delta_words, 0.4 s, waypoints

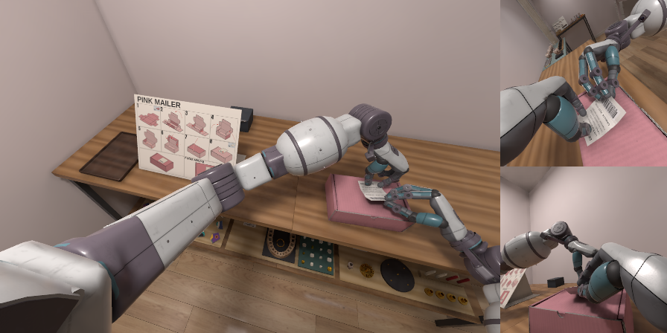R 437 522 319, -76 40 50, 14 -66 74, 0, tips 21 48 153, 30 63 154, 6 67 154. L 432 541 402, 0 100 -1, -99 0 17, 8, tips 21 -38 153, 23 -77 154, 9 -54 93. Base. Head 14 49. Camera 637, 0 75 66, 100 0 0

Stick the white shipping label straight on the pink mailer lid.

R left 6 near 1 cw 6 open 1t501509498i500493497m500498499 L left 1 up 9 away 1 tipleft 1 open 2t500501500i500499500m500500499 B500500500
